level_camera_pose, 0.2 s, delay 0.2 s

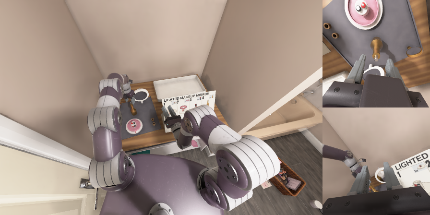R 33 603 424, -39 -9 92, 83 39 39, 36. L -247 746 594, 0 100 0, -92 0 40, 50. Base. Camera 933, 0 81 58, 100 0 0
R508651356461491592583539539036 L438686398500600500408500540050 B500500500

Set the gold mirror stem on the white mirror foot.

L438701399500600501408500540050
